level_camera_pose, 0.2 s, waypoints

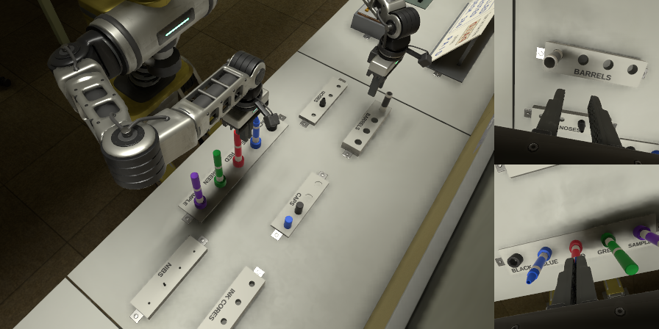R -3 733 561, -1 100 0, -61 0 -79, 3. L 358 767 752, 0 100 0, -63 0 -77, 31. Base. Camera 906, 0 84 54, 100 0 0
R499683390499600500439500421003 L590692438500600500437500423031 B500500500

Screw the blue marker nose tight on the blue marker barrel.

R504681402500600500439500421000 L599693440500600500449500414031
